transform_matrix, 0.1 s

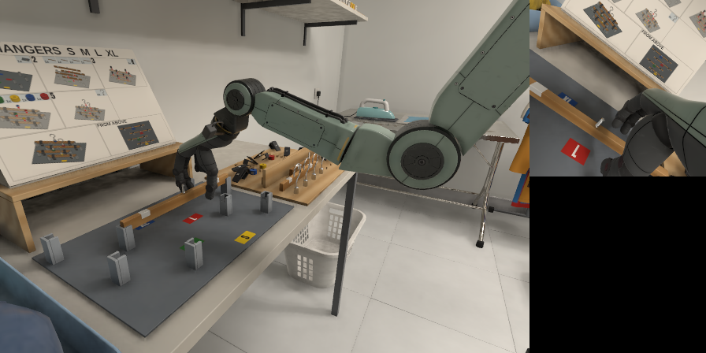R 716 -93 60, 3 1 -100, 97 -26 3, 55, tips 19 19 149, 31 93 150, 8 93 150, -14 48 79. Base. Camera 365 490 346, 27 -89 -36, -95 -30 2
matrix: 0.255 0.966 0.033 0.716 0.967 -0.255 0.006 -0.093 0.014 0.031 -0.999 0.060; gripper: 0.055; thumb: 0.019 0.019 0.149; index: 0.031 0.093 0.150; middle: 0.008 0.093 0.150; ring: -0.014 0.048 0.079
base: 0.000 0.000 0.000

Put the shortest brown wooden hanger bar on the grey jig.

matrix: 0.255 0.966 0.033 0.716 0.967 -0.255 0.006 -0.094 0.014 0.031 -0.999 0.063; thumb: 0.020 0.020 0.149; ring: -0.014 0.048 0.080
